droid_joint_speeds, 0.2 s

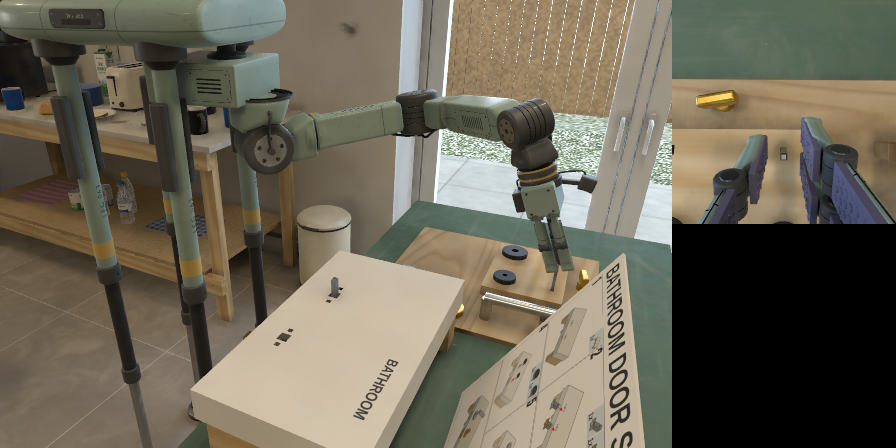R joints -41 96 81 97 99 83 -48, 832 -84 98, 37 -6 -93, -15 -99 0, 23. Torso joints 591. Base. Camera 710 -949 529, -29 86 -42, 95 32 -1

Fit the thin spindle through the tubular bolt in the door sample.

[0.00, -0.03, 0.04, 0.01, 0.03, -0.03, -0.01, 0.81, 0.000, 0.000, 0.000, 0.00]
